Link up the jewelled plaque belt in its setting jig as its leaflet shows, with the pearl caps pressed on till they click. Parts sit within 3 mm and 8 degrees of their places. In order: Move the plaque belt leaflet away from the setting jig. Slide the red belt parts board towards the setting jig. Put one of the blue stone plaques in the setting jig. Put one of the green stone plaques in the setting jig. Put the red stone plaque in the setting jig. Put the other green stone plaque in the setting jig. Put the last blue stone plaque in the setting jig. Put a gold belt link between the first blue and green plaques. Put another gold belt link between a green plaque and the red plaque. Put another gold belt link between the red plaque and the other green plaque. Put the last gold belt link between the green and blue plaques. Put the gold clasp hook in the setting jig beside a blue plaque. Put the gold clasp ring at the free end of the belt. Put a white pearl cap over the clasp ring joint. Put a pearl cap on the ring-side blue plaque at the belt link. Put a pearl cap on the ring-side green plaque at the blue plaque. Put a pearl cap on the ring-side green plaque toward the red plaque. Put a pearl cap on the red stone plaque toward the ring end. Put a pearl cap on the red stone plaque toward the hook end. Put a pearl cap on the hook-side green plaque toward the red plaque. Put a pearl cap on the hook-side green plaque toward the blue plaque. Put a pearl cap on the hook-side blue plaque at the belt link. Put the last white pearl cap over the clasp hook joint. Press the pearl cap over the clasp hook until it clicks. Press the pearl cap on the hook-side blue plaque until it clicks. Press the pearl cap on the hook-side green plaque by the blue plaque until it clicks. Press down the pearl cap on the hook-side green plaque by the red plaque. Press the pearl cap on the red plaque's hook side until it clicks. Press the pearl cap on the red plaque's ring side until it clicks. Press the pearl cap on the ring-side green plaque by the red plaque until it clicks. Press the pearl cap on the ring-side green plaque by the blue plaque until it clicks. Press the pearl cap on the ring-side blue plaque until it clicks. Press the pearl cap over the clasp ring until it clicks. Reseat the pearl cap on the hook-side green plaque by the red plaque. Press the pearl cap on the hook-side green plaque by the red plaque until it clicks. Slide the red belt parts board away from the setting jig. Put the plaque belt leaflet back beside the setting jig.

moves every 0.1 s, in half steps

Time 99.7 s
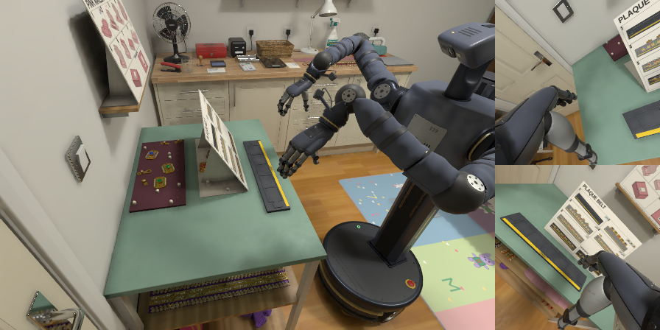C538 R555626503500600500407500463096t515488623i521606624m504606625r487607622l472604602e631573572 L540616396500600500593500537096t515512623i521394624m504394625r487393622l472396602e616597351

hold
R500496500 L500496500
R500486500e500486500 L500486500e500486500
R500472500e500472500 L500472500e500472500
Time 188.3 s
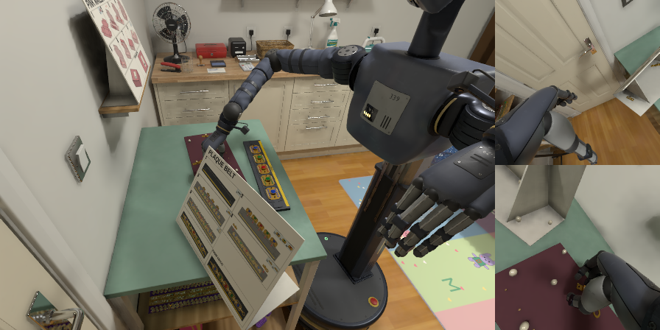C538 R471664457500600500424500436016t515526624i515569626m507544574r490540566l478539559e531583532 L564575311500600500593500537096t515512623i521394624m504394625r487393622l472396602e651566290

R417498539500490502500
R437498530498492502500
R463498518
R483498508500498500500
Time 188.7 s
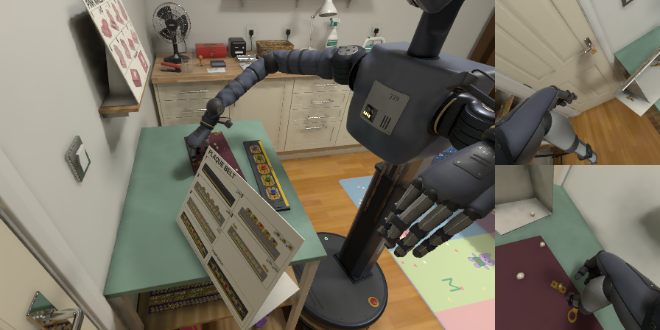C538 R454664465500600499428500431016t515526624i515569626m507544574r490540566l478539559e527583528 L564575311500600500593500537096t515512623i521394624m504394625r487393622l472396602e651566290

R498500500
hold
hold
hold
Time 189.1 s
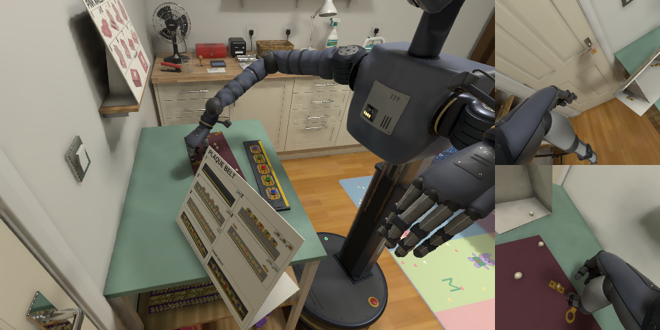C538 R454664465500600500428500430016t515526624i515569626m507544574r490540566l478539559e527583528 L564575311500600500593500537096t515512623i521394624m504394625r487393622l472396602e651566290

R507520494i500499500
R513536487t500505499i500494499e494504491
R515542484t500502500i500497500e493508489
R510536488t500505499i500495499
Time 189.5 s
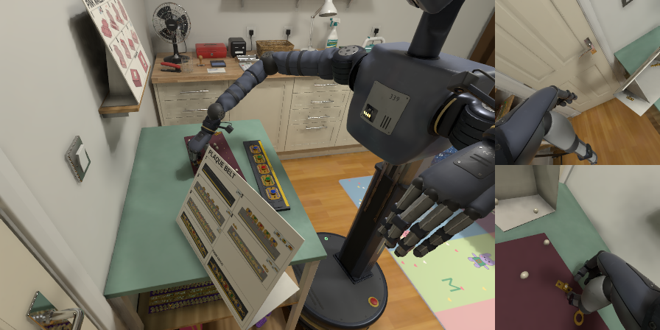C538 R456670463500600500428500430011t515528624i515565625m507544574r490540566l478539559e526584526 L564575311500600500593500537096t515512623i521394624m504394625r487393622l472396602e651566290

R507534494t500499500i500501500
R503526497
R502514500
hold
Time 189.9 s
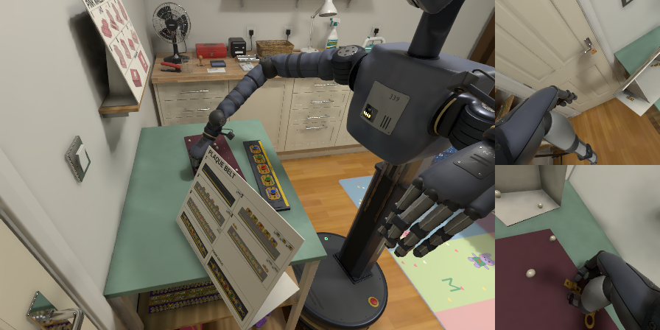C538 R457675462500600500428500430012t515528624i515565625m507544574r490540566l478539559e525587525 L564575312500600500593500537096t515512623i521394624m504394625r487393622l472396602e651566290

R500500500
hold
Rt500503500i500497500
Rt500504500i500496500
hold
Rt500503500i501495500
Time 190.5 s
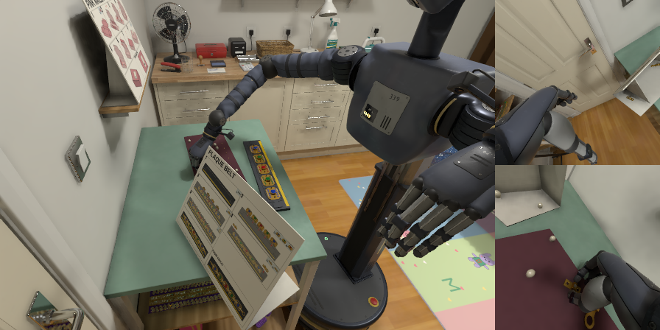C538 R457675462500600500428500430008t515531624i515563625m507544574r490540566l478539559e525587525 L564575311500600500593500537096t515512623i521394624m504394625r487393622l472396602e651566290

Rt500503500i501495500
Rt500503500
Rt499503500i500494500
Rt500501500i500497499
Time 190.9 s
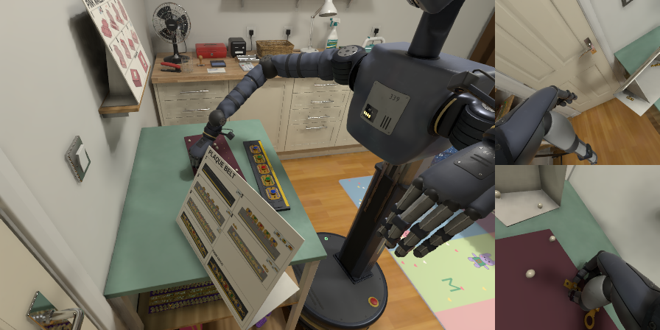C538 R457675462500600500428500430004t515533624i516560626m507544574r490540566l478539559e525587525 L564575311500600500593500537096t515512623i521394624m504394625r487393622l472396602e651566290

Rt501506498i501492497m500499499r500500499l501500499
Rt501511496i502488495m500500497r500500497l501500497
R500498500t501512496
R500476500t501512496i502488496m500500497r500500497
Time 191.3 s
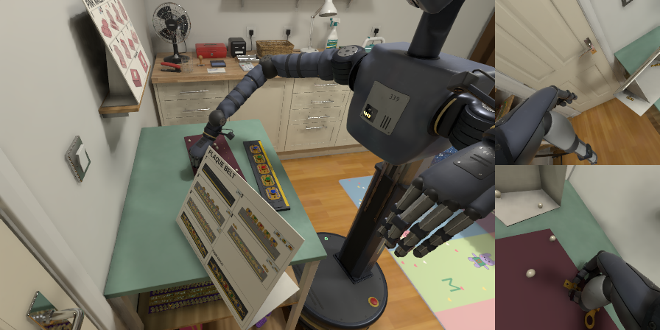C538 R457675462500600500428500430002t515534624i516558625m507544572r490540563l479539557e525587525 L564575311500600500593500537096t515512623i521394624m504394625r487393622l472396602e651566290

R502454502500502500500m500500497r500500497l501500498
R520446514500508502500m500500497l501501498
R545454527500514500500m500500497r500500497l500501498
R566472539500520500500m500500497r500500497l500500498
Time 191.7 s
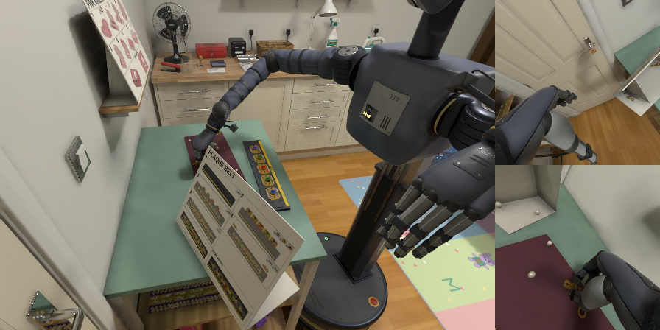C538 R461666465499600500425500434002t515534624i516558625m507544568r490540560l479540554e530582532 L564575311500600500593500537096t515512623i521394624m504394625r487393622l472396602e651566290

R580490548500524500500
R585500551500526500500m500500497r500501497l500501498
R585502551500526498500
R585500549500526498500m500500497
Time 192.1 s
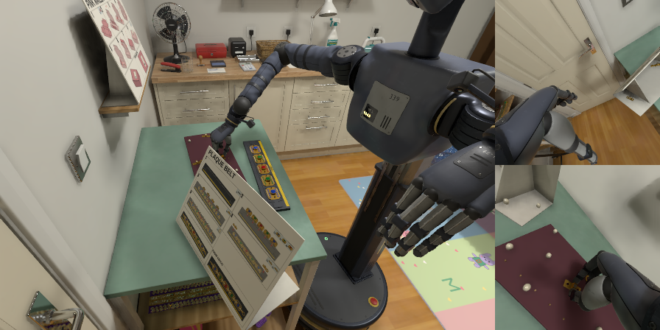C538 R479664475499600500414499449002t515534624i516558625m507544565r491541557l479541552e543578543 L564575312500600500593500537096t515512623i521394624m504394625r487393622l472396602e650566290

R585502549500526498500m500501498r499501499l500501499
R585500549500526500500
R585500551500526500500
R585502549500526500500r500502499
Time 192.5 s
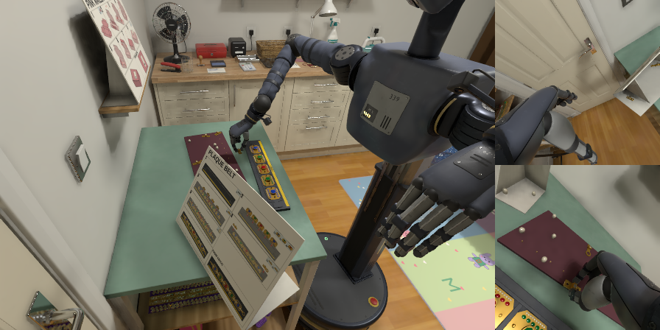C538 R497664486499600500406499467003t515534624i516558625m507545563r490542556l478542551e556570550 L564575311500600500593500537096t515512623i521394624m504394625r487393622l472396602e650566290

R578506546500524498500
R557514534500518498500
R533522521500510500500
R514518509
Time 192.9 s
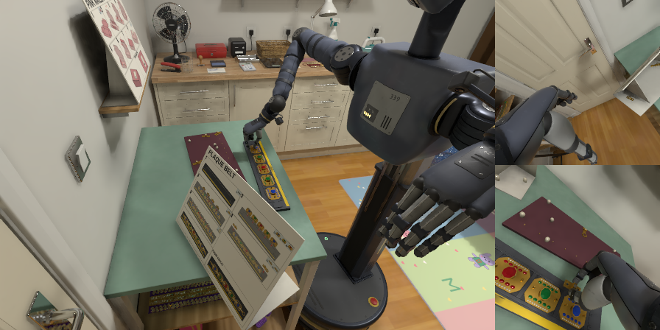C538 R510667493499600500402499479003t515534624i516558625m507545563r490543556l478542551e562566553 L564575311500600500593500537096t515512623i521394624m504394625r487393622l472396602e651566290

hold
hold
hold
R515502501500496498500
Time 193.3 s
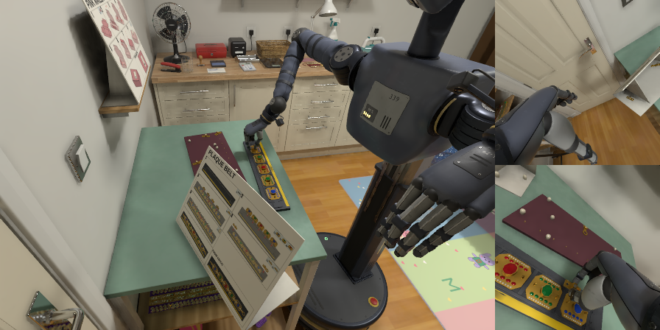C538 R510668494499600500402499480003t515534624i516558625m507545563r490543556l478542551e561566553 L564575311500600500593500537096t515512623i521394624m504394625r487393622l472396602e651566290

R525506503500494498500
R528508504
R524508505500498500500
R513508503
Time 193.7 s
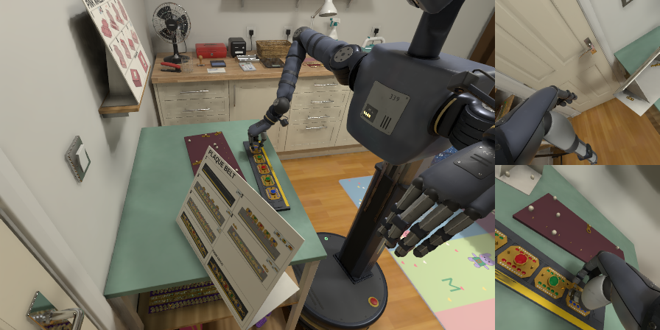C538 R515669494500600500403500477003t515534624i516558625m507545563r490543556l478542551e563565553 L564575311500600500593500537096t515512623i521394624m504394625r487393622l472396602e651566290

R504512501
R500514500
R500514500
R500514500
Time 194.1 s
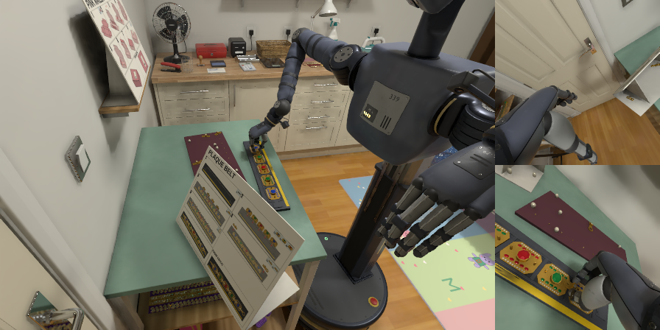C538 R516672494500600500403500476003t515534624i516558625m507545563r490543556l478542551e561566553 L564575311500600500593500537096t515512623i521394624m504394625r487393622l472396602e651566290

R500514500
R500510500
hold
hold
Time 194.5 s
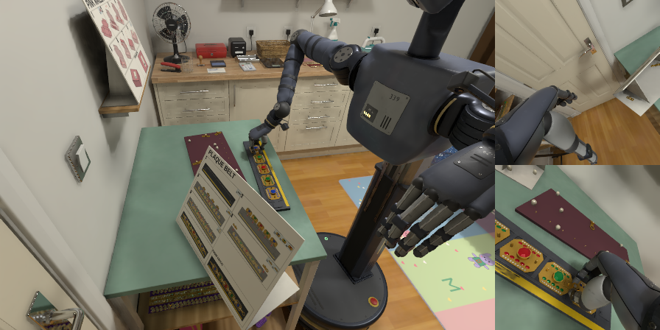C538 R516674494500600500403500476003t515534624i516558625m507545563r490543556l478542551e560568552 L564575311500600500593500537096t515512623i521394624m504394625r487393622l472396602e651566290

Rt501509498i501491497
R500500500t500503499i500497499
Rt500499500i500501500
Rt500498500i500502500
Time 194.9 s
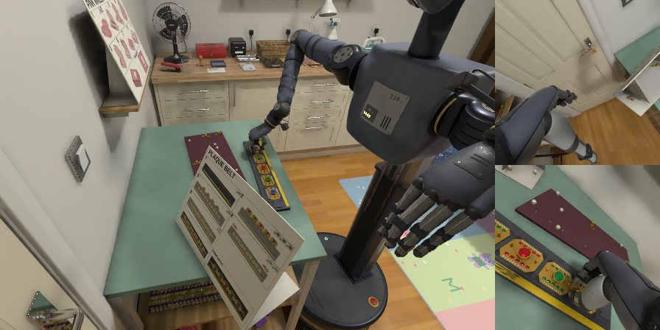C538 R516674494500600500403500476005t515532624i516559625m507545563r490543556l478542551e560568552 L564575311500600500593500537096t515512623i521394624m504394625r487393622l472396602e651566290

Rt500497500i500503500
Rt500496500i499504500
Rt500497500
Rt500499500i499504500m500498503r500498504l501498502
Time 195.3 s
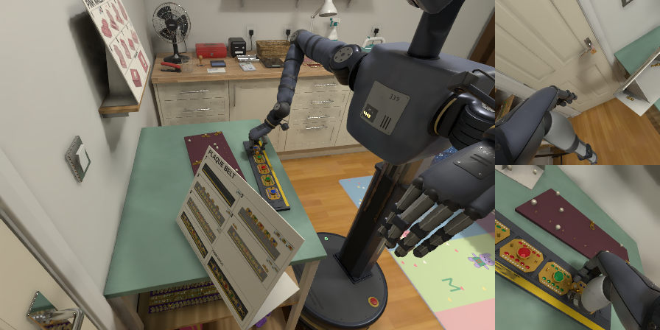C538 R516674494500600500403500476010t515529624i515563625m507545563r490543556l478542551e560568552 L564575311500600500593500537096t515512623i521394624m504394625r487393622l472396602e651566290

Ri500503500m500499503l500498505
Rt500499500m499499507r500498507l500499504
R500496500m499500504r500500504l500499503
R500476500r500500502l500500502
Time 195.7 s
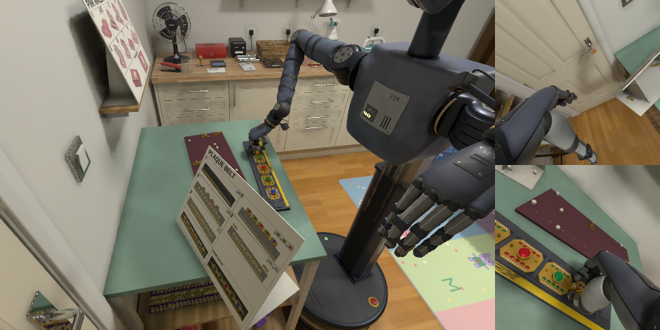C538 R516673494500600500403500476012t515528624i515566626m506544569r490541562l478540556e560567552 L564575311500600500593500537096t515512623i521394624m504394625r487393622l472396602e651566290

R497456505500502500500m500500502r500500502e533478511
R479454523500514502500l500500502
R457464544500530500500m500500502r500500502
R440480561500540500500m500500502r500500502l501500502
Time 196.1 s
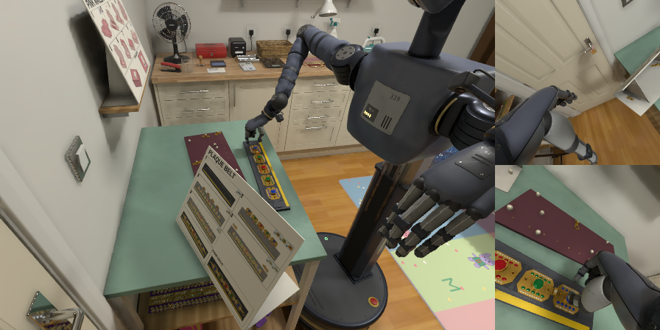C538 R510665501500600500400500491012t515528624i515566626m506543571r490541564l478539558e566563554 L564575311500600500593500537096t515512623i521394624m504394625r487393622l472396602e651566290

R431492569500544500500m500500502
R430500571500546500500m500500502r500499501
R430500571500546500500m500500502
R430498571500546500500l500499501
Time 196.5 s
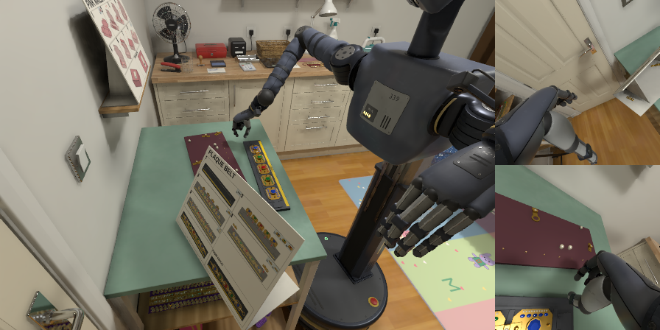C538 R495664516500600500403500524012t515528624i515566626m506543573r490540566l479540559e564564553 L564575312500600500593500537096t515512623i521394624m504394625r487393622l472396602e651566290

R429498569500546500500
R429498569502546502500
R430498571502546502500
R432498571502546500500
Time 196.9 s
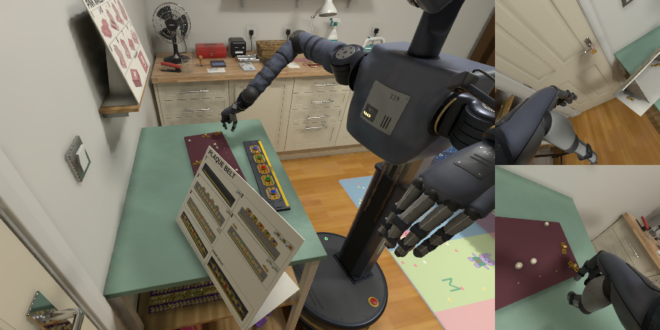C538 R480664531500600500417500556012t515528624i515566626m506543574r490540566l479539560e558568551 L564575311500600500593500537096t515512623i521394624m504394625r487393622l472396602e651566290

R435498568500544500500
R448498553500534500500
R463498537502524502500
R482500518502514502500
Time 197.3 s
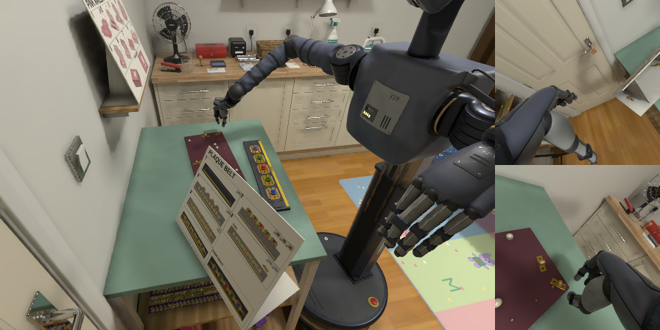C538 R470664541500600500432500573012t515528624i515566626m506543574r490540566l479539560e552573548 L564575312500600500593500537096t515512623i521394624m504394625r487393622l472396602e651566290

hold
hold
hold
R491518496500494500500
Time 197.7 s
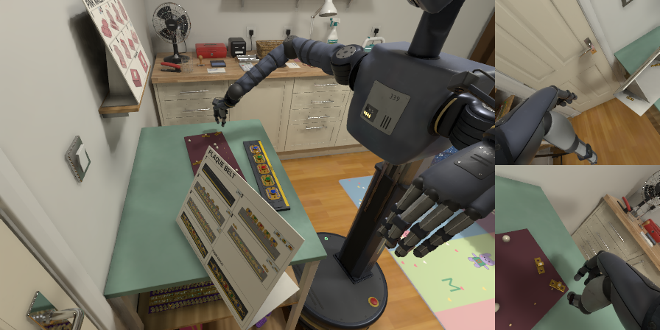C538 R469664541500600500432500574012t515528624i515566626m506543574r490540566l479539560e551573548 L564575311500600500593500537096t515512623i521394624m504394625r487393622l472396602e651566290

R483536489500488500500
R483542489500488500500
R486536493500492500500
R493532495500496500500
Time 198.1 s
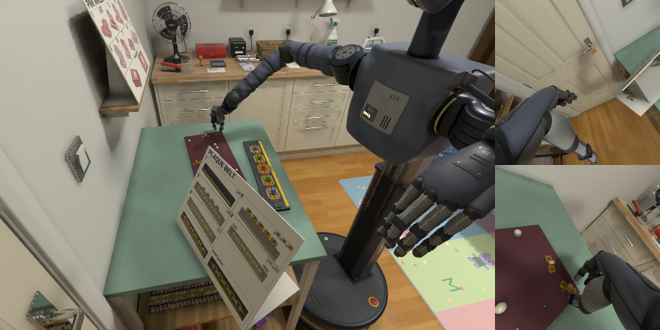C538 R466673539500600500427500568012t515528624i515566626m506543574r490540566l479539560e547577545 L564575311500600500593500537096t515512623i521394624m504394625r487393622l472396602e651566290

R498524498
R502514500
hold
hold
hold
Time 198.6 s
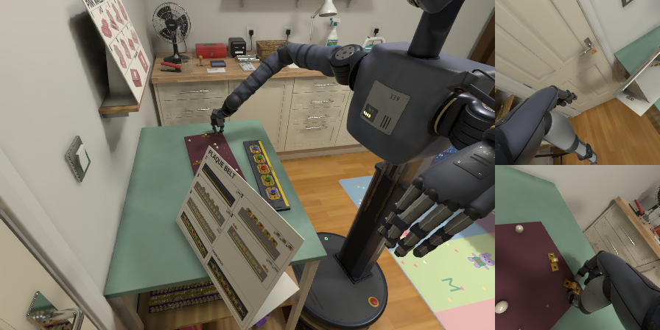C538 R466675539500600500427500568012t515528624i515566626m506543574r490540566l479539560e545579544 L564575311500600500593500537096t515512623i521394624m504394625r487393622l472396602e651566290

Rt500503501i500496500
Ri500495500
Rt500504500i500495500
Rt500506500i500494500
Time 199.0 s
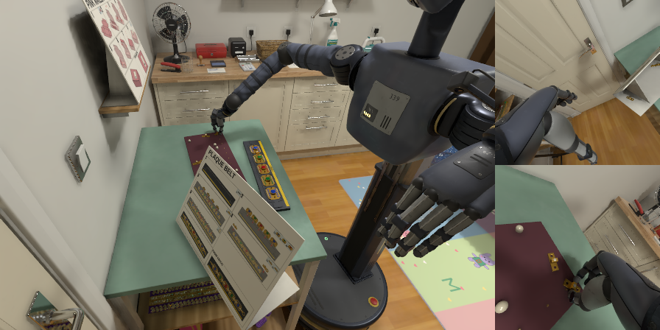C538 R466675539500600500427500568006t515531625i515561626m506543574r490540566l479539560e545579544 L564575311500600500593500537096t515512623i521394624m504394625r487393622l472396602e651566290

Rt500506500i500494500
Ri501494500
Rt501503499i501496499
Rt501508497i502491497m500500499r500500499l500501498
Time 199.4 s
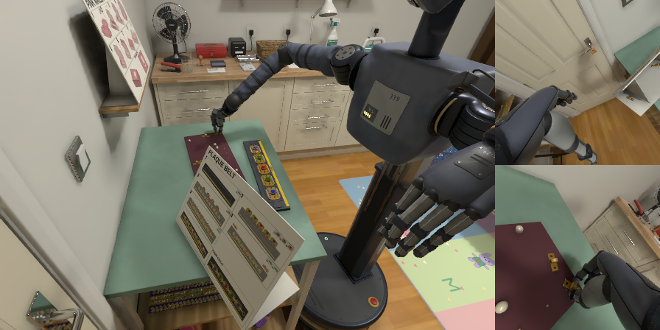C538 R466675539500600500427500568003t515533625i516559626m506543574r490540566l479539560e545578544 L564575311500600500593500537096t515512623i521394624m504394625r487393622l472396602e651566290

Rt501513495i502487494m500500497r500500497l501500497
Rt501514495i502487495l501501497
R500496500t502515495i502486495m500500497r500500497l501501497
R500474500m500500497r500500497
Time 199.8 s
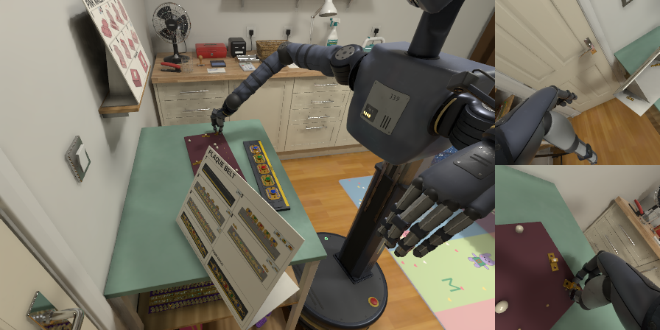C538 R466675539500600500427500568001t515534624i516558626m506543570r490540562l479540556e545578544 L564575311500600500593500537096t515512623i521394624m504394625r487393622l472396602e651566290

R503450495500498500500t502514496m500500497r500500497l500500498
R519446475500488500500m500500497r500500497l500500498
R538458449500478500500
R554478429500470500500m500500497r500501497l500501498
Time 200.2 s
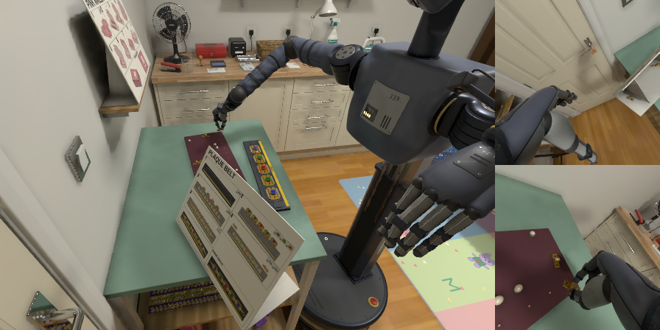C538 R472665532500600500420500560001t515534624i516558626m507544567r490540559l479540554e551573548 L564575312500600500593500537096t515512623i521394624m504394625r487393622l472396602e651566290

R560492419500466500500
R563500414500464498500
R563502414500464498500m500501498r499501499l500501498
R565502414500462500500
